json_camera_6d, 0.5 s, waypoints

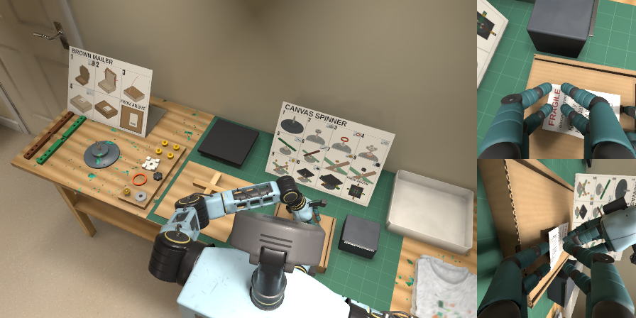R 215 296 1287, 27 -34 90, 16 -91 -39, 18, tips 18 -17 131, 19 17 131, -19 17 131, -19 -17 131. L 261 224 1357, 49 58 65, -14 79 -60, 12, tips 18 14 131, 19 -14 131, -19 -13 131, -19 14 131. Base. Camera 1270, 0 -63 -78
{"right": {"position": [0.215, 0.296, 1.287], "rotation": [-0.948, -0.252, 0.193, 0.161, -0.905, -0.394], "gripper": 0.018, "thumb": [0.018, -0.017, 0.131], "index": [0.019, 0.017, 0.131], "middle": [-0.019, 0.017, 0.131], "ring": [-0.019, -0.017, 0.131]}, "left": {"position": [0.261, 0.224, 1.357], "rotation": [0.861, -0.205, -0.466, -0.137, 0.788, -0.600], "gripper": 0.012, "thumb": [0.018, 0.014, 0.131], "index": [0.019, -0.014, 0.131], "middle": [-0.019, -0.013, 0.131], "ring": [-0.019, 0.014, 0.131]}, "base": [0.000, 0.000, 0.000]}

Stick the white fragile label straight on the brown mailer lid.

{"right": {"position": [0.233, 0.299, 1.258], "rotation": [-0.932, -0.327, 0.155, 0.257, -0.899, -0.354], "gripper": 0.018, "thumb": [0.018, -0.017, 0.131], "index": [0.019, 0.017, 0.131], "middle": [-0.019, 0.017, 0.131], "ring": [-0.019, -0.017, 0.131]}, "left": {"position": [0.260, 0.218, 1.348], "rotation": [0.875, -0.180, -0.449, -0.147, 0.785, -0.602], "gripper": 0.021, "thumb": [0.018, 0.019, 0.131], "index": [0.019, -0.019, 0.132], "middle": [-0.019, -0.031, 0.132], "ring": [-0.019, 0.029, 0.133]}, "base": [0.000, 0.000, 0.000]}
